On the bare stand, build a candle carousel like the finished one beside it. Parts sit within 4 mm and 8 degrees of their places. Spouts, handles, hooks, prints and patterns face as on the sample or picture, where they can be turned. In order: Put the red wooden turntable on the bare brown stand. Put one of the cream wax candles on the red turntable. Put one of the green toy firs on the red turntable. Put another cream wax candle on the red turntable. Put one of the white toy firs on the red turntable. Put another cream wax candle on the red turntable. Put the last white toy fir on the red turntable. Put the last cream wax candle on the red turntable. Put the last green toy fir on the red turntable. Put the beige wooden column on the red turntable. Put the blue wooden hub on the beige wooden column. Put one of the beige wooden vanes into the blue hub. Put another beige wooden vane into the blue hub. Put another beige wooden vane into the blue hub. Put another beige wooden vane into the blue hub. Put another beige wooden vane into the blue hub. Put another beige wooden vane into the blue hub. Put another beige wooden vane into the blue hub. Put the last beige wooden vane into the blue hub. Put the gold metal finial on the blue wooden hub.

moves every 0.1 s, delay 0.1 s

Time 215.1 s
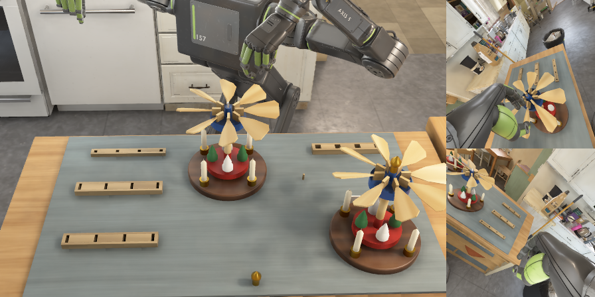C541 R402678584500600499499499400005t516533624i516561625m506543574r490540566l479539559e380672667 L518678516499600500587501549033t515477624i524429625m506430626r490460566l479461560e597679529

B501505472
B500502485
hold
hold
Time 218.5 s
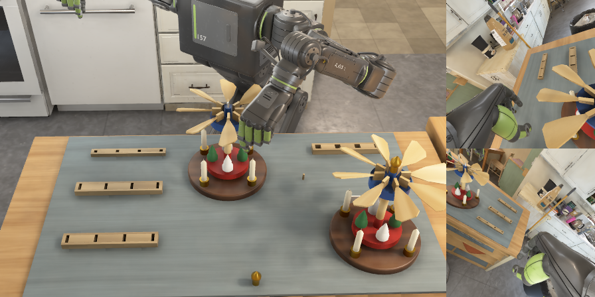C541 R401678589500600499493499400005t516533624i516561625m506543574r490540566l479539559e383672673 L517698466499600501569500573025t515482625i515428626m506456574r490460566l479461560e589687520

L504528449499483499500t500492499i500505499m500500499r500500499l500500499
L503529450499483500500t500497500i499497501m500500501r500500501l500500501
L502530451499484500500t500496500i500502500l500499500
L500531452498485500500t500501501i500497501l500500501
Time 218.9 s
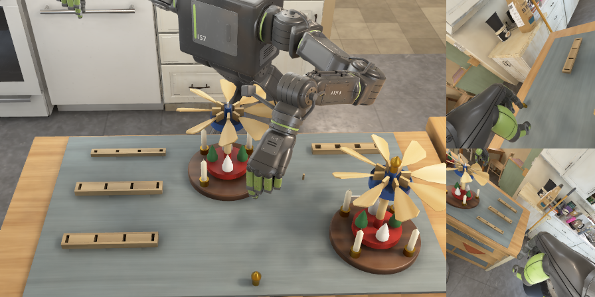C541 R401678589500600499493499400005t516533624i516561625m506543574r490540566l479539559e383672673 L519711443500600501549499587018t515477624i515431625m506457573r490460566l479461559e579689515

L498534453498485500500i500498500
L497537458499486500500t500501500
L496537465499489500500
L497534479498492500500
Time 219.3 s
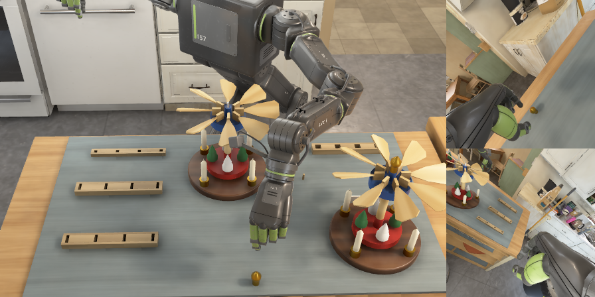C541 R401678589500600499493499400005t516533624i516561625m506543574r490540566l479539559e383672673 L518727424500600501529499596020t515478625i515429625m506456574r490460566l478461560e563693510

L498527491498495500500
L500514498
hold
L500499501
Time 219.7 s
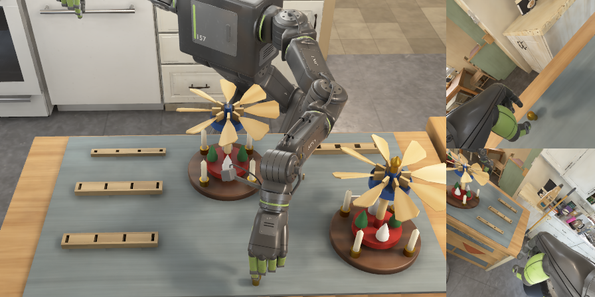C541 R401678589500600499493499400005t516533624i516561625m506543574r490540566l479539559e383672673 L517737419500600500524500597020t515477624i515429625m506456574r490460566l478461560e561696509

hold
hold
hold
L499498501
hold
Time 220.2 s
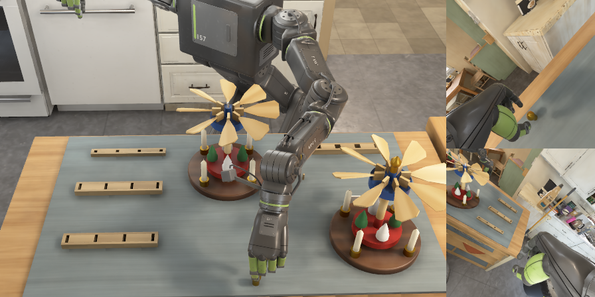C541 R401678589500600499493499400005t516533624i516561625m506543574r490540566l479539559e383672673 L517738419500600500524500597020t515477624i515429625m506456574r490460566l478461560e561696509

hold
hold
L499504502
L498510503501500501500
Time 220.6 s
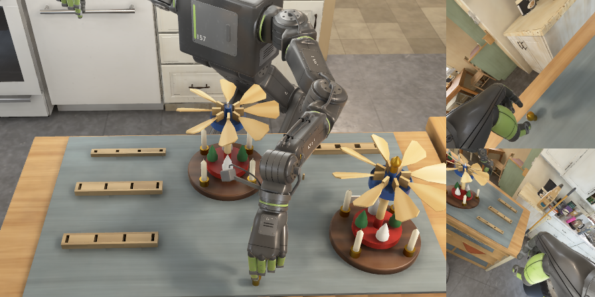C541 R401678589500600499493499400005t516533624i516561625m506543574r490540566l479539559e383672673 L516738420500600500524500597020t515477624i515429625m506456574r490460566l478461560e561697509

L498514502
L499514501500500500500e499503500
L500511501
L501506501
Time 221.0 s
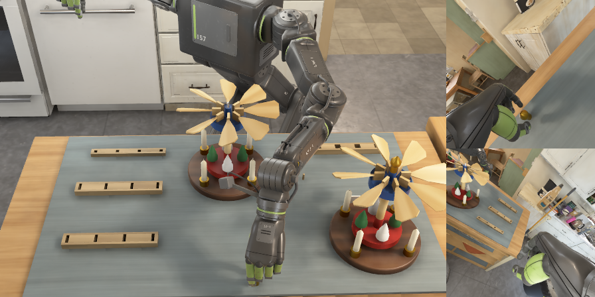C541 R401678589500600499493499400005t516533624i516561625m506543574r490540566l479539559e383672673 L516744420499600500524500597020t515477624i515429625m506456574r490460566l478461560e561698510

hold
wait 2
Lt500495500i500505500
hold
Lt500495500i500505500
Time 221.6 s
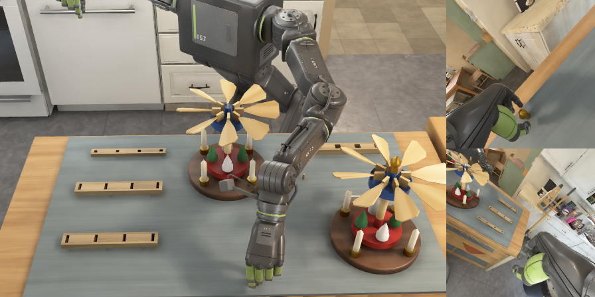C541 R401678589500600499493499400005t516533624i516561625m506543574r490540566l479539559e383672673 L516745420499600500524500597017t515475624i515431625m506456574r490460566l478461560e561699510

Lt500496500i500505500
Lt500496500i500505500
Lt500496500i500505500
Lt500501500i500501500
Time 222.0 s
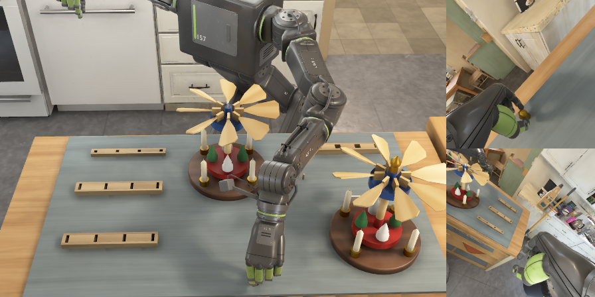C541 R401678589500600499493499400005t516533624i516561625m506543574r490540566l479539559e383672673 L516745420499600500524500597010t515471624i515436626m506456574r490460566l478461560e561699510

Lt500496499i500505499r500500499l501500499
Lt500492497i501509497m500500497r500500497l501500497
Lt501489497i502510497
L501492502500501500500t501489497i502511497m500500497r500500497l501500497
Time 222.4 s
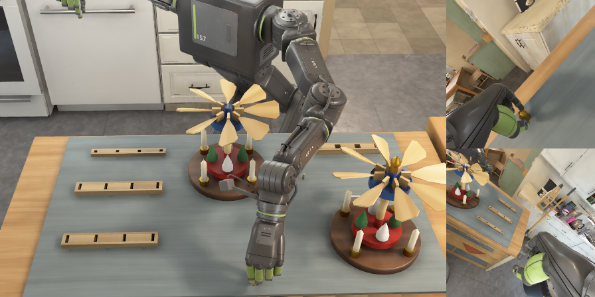C541 R401678589500600499493499400005t516533624i516561625m506543574r490540566l479539559e383672673 L516745420499600500524500597008t515470624i515438625m506456573r490460564l479461558e561699510

L501479504500502500500m500500497r500500497l501500497
L500465511500504500500t501489497m500500497r500500497
L499456521500506500500t501488497m500500497r500500497l500500498
L499453530500507500500m500500497r500500497l500500498
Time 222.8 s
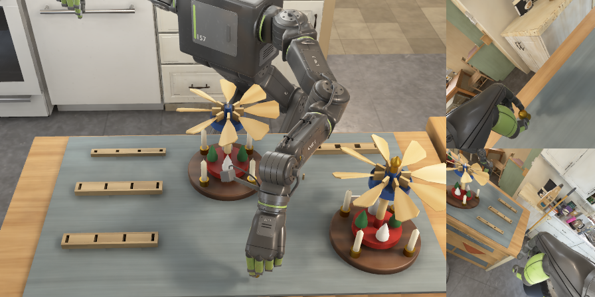C541 R401678589500600499493499400005t516533624i516561625m506543574r490540566l479539559e383672673 L516735423499600500528500596008t515470624i516438626m506456569r490460561l479461555e566694510

L498454536500508500500m500500497l500500498
L497456540500508500500i501511496m500500497r500499498l500499498e524485508
L496458541501508500500
L495459542501509500500m500499497r499499499l500499499
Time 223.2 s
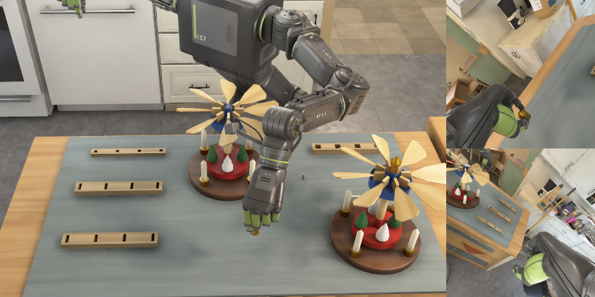C541 R401678589500600499493499400005t516533624i516561625m506543574r490540566l479539559e383672673 L515715439500600499539501592008t515470624i515438625m506456565r491460558l479460552e577689514

L494460543501509500500
L493461544501509500500r500499499l500499499
L492462545501509501500
L492463546501508500500
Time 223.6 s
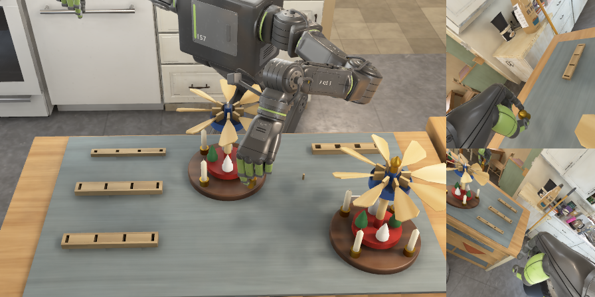C541 R401678589500600499493499400005t516533624i516561625m506543574r490540566l479539559e383672673 L512698457500600499551501586008t515469624i515438625m506455563r490459557l478459552e582685517

L492464547501508500500r499499499l500499499
L491466548501508500500e502487503
L490469550501507500500e499485502
L489473552501507500500
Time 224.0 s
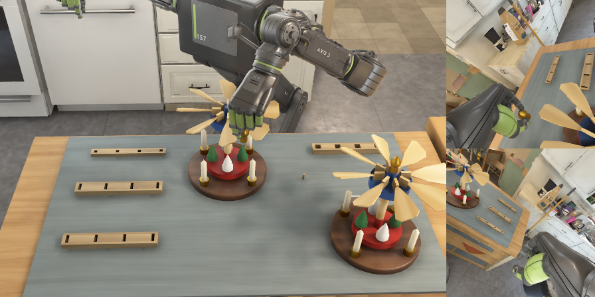C541 R401678589500600500493500400005t516533624i516561625m506543574r490540566l479539559e383672673 L509684478500600500561501580008t515469624i515438625m506455563r490458556l478458551e583679518

L488478554501506500500
L488488552501505500500
L489500547501505500500
L492511535501504500500
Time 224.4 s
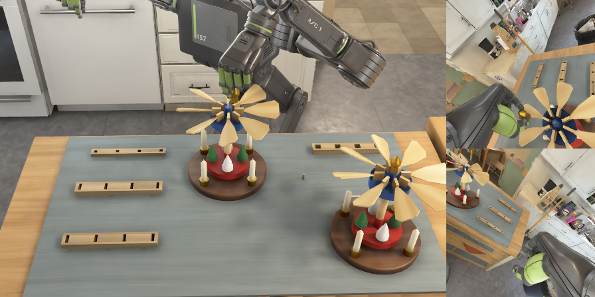C541 R401678589500600499493499400005t516533624i516561625m506543574r490540566l479539559e383672673 L504677500500600499567500574008t515469624i515438625m506455563r490458556l478458551e581676518

L496520519
L499518507
L500509502
hold
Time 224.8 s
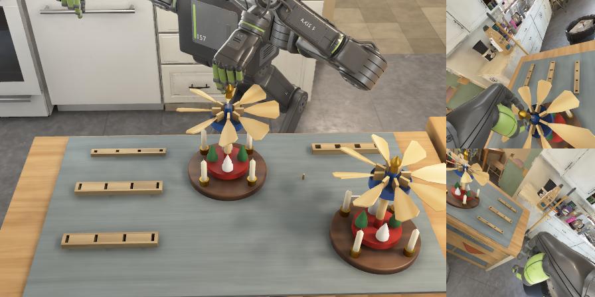C541 R401678589500600499493499400005t516533624i516561625m506543574r490540566l479539559e383672673 L502684507500600500569500572008t515469624i515438625m506455563r490458556l478458551e583678518

hold
hold
L500500500
L499502500500501500500
L499504500
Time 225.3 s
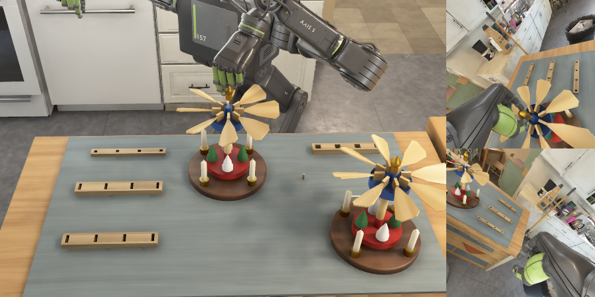C541 R401678589500600499493499400005t516533624i516561625m506543574r490540566l479539559e383672673 L502685507500600500569500572008t515469624i515438625m506455563r490458556l478458551e583678518

L500506500
L501506501
L501506501
L501505501
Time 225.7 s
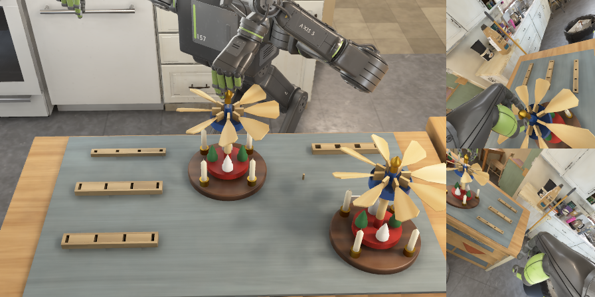C541 R401678589500600499493499400005t516533624i516561625m506543574r490540566l479539559e383672673 L502687507500600500570500572008t515469624i515438625m506455563r490458556l478458551e584680518

L501503500
L501501500
hold
hold
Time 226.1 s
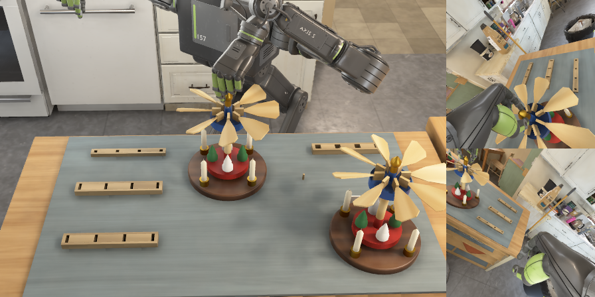C541 R401678589500600499493499400005t516533624i516561625m506543574r490540566l479539559e383672673 L502689507500600500570500572008t515469624i515438625m506455563r490458556l478458551e584680518

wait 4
L501500500
hold
hold
L501499501
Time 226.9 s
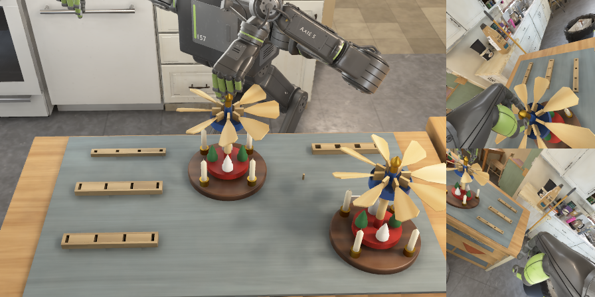C541 R401678589500600499493499400005t516533624i516561625m506543574r490540566l479539559e383672673 L502689507500600500570500572008t515470624i515438625m506455563r490458556l478458551e585680518

hold
L501501501
L501503501
L500504500
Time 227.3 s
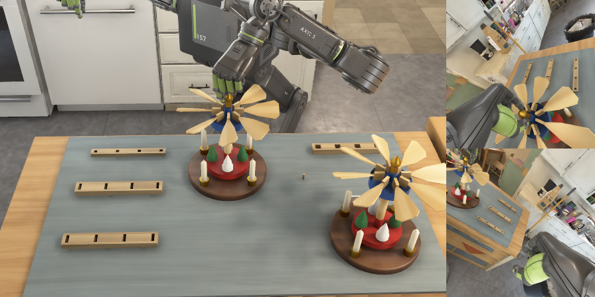C541 R401678589500600499493499400005t516533624i516561625m506543574r490540566l479539559e383672673 L502690507500600500570500572008t515469624i515438625m506455563r490458556l478458551e585681518

L500502500
L501501501
hold
hold
Lt501491498i501508498r500499500
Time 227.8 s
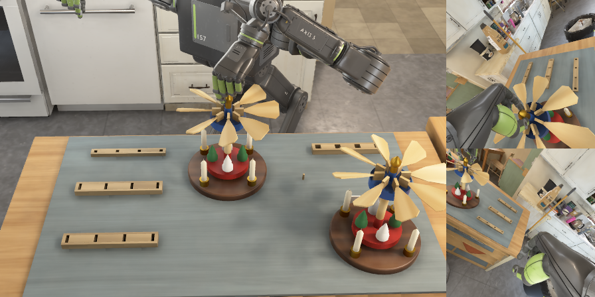C541 R401678589500600499493499400005t516533624i516561625m506543574r490540566l479539559e383672673 L502690507500600500569500572009t515470624i515437625m506455563r490457556l478458551e585681519

Lt500497499i500503499
Lt500501500i500499500r500501500
Lt500503500i500497500r500501500
Lt500505500i500495500
Lt500508500i500492500m500501505r500501504l500502504
Lt500505500i500494500m500501506l500501503
Lm500500506r500501507l501502505
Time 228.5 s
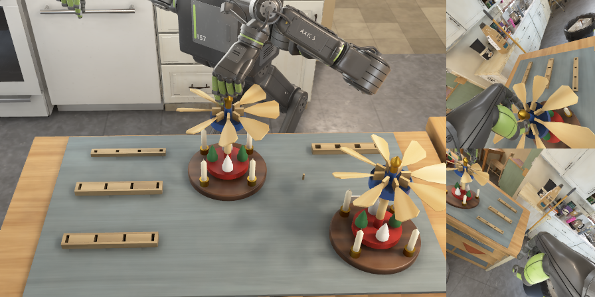C541 R401678589500600499493499400005t516533624i516561625m506543574r490540566l479539559e383672673 L502691507500600500569500572018t515477624i515431625m506456565r490459558l478459552e585681519

L500497500m500500506l501501502
L501485500m500500505r500501503l500500502
L503473502m500500502r500500502l500500502e495487499
L513473508m500500502r500500502
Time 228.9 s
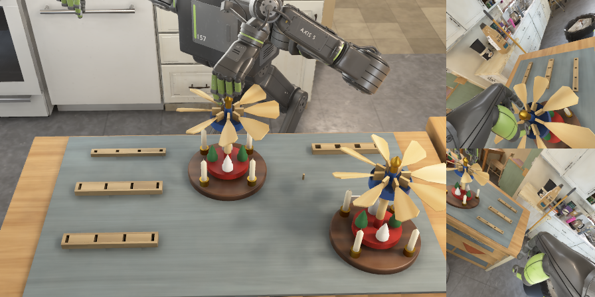C541 R401678589500600499493499400005t516533624i516561625m506543574r490540566l479539559e383672673 L502687507500600500570500572020t515478624i515429625m507456573r490460563l478460556e584678518

L525481515
L538495524499500501500r500500502l500500502
L546508530
L548519529
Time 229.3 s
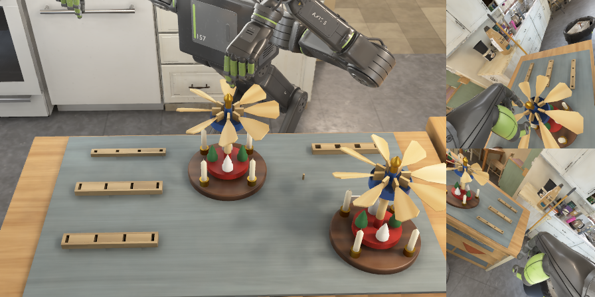C541 R400678589500600499493499400005t516533624i516561625m506543574r490540566l479539559e383672673 L514682515499600499569501572020t515478624i515429625m507456574r490460566l478460558e596680526

L545525524501500500500l501500501
L533526515
L519523506l501501501
L508514501
